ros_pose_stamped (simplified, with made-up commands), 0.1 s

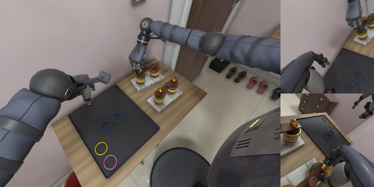R 622 -111 131, 0 0 -100, -31 95 0, 28, tips 15 25 124, 24 68 126, 6 68 125, -10 40 66, -22 40 59. L 540 200 252, 0 0 -100, -90 43 0, 64, tips 15 -7 124, 24 -86 126, 6 -86 126, -10 -40 66, -21 -38 59. Base. Camera 209 222 645, 45 -35 -82, -65 -76 -3
right_pose: {position: {x: 0.6224, y: -0.1110, z: 0.1314}, orientation: {x: 0.158, y: -0.987, z: 0.001, w: 0.000}}
right_gripper: {position: 0.0276}
right_thumb: {thumb_x: 0.0146, thumb_y: 0.0252, thumb_z: 0.1243}
right_index: {index_x: 0.0236, index_y: 0.0678, index_z: 0.1257}
right_middle: {middle_x: 0.0058, middle_y: 0.0679, middle_z: 0.1254}
right_ring: {ring_x: -0.0100, ring_y: 0.0402, ring_z: 0.0657}
right_little: {little_x: -0.0216, little_y: 0.0396, little_z: 0.0588}
left_pose: {position: {x: 0.5397, y: 0.1997, z: 0.2524}, orientation: {x: 0.535, y: -0.845, z: 0.001, w: 0.000}}
left_gripper: {position: 0.0643}
left_thumb: {thumb_x: 0.0148, thumb_y: -0.0070, thumb_z: 0.1245}
left_index: {index_x: 0.0235, index_y: -0.0863, index_z: 0.1256}
left_middle: {middle_x: 0.0063, middle_y: -0.0862, middle_z: 0.1258}
left_ring: {ring_x: -0.0098, ring_y: -0.0402, ring_z: 0.0657}
left_little: {little_x: -0.0212, little_y: -0.0385, little_z: 0.0591}
base: {forward: 0.0000, left: 0.0000, turn_left: 0.000}

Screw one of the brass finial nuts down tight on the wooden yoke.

right_pose: {position: {x: 0.6225, y: -0.1106, z: 0.1322}, orientation: {x: 0.158, y: -0.987, z: 0.001, w: 0.000}}
right_gripper: {position: 0.0275}
right_thumb: {thumb_x: 0.0141, thumb_y: 0.0254, thumb_z: 0.1243}
right_index: {index_x: 0.0236, index_y: 0.0662, index_z: 0.1257}
right_middle: {middle_x: 0.0063, middle_y: 0.0670, middle_z: 0.1253}
right_ring: {ring_x: -0.0100, ring_y: 0.0402, ring_z: 0.0663}
right_little: {little_x: -0.0218, little_y: 0.0397, little_z: 0.0585}
left_pose: {position: {x: 0.5395, y: 0.1992, z: 0.2522}, orientation: {x: 0.535, y: -0.845, z: 0.001, w: 0.000}}
left_gripper: {position: 0.0642}
left_thumb: {thumb_x: 0.0144, thumb_y: -0.0073, thumb_z: 0.1245}
left_index: {index_x: 0.0235, index_y: -0.0865, index_z: 0.1256}
left_middle: {middle_x: 0.0063, middle_y: -0.0864, middle_z: 0.1258}
left_ring: {ring_x: -0.0102, ring_y: -0.0402, ring_z: 0.0653}
left_little: {little_x: -0.0204, little_y: -0.0386, little_z: 0.0583}
